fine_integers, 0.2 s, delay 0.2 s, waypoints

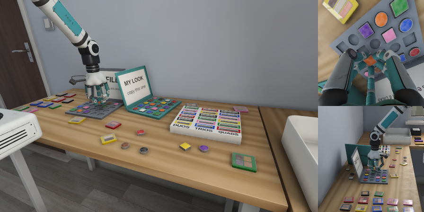R 515 -25 47, 0 0 -100, 100 -1 0, 28, tips 0 -23 146, 19 -6 146, 12 17 146, -12 18 146, -21 -6 147. Base. Camera -115 -586 333, 86 33 -38, 34 -94 -4
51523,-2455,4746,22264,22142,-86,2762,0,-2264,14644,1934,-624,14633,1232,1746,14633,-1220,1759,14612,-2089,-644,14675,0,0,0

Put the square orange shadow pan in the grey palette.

53745,674,2945,22649,21751,-113,1245,0,-1819,14411,1365,-455,14326,1032,1246,14433,-1120,1259,14412,-1374,-468,14323,-6,8,1
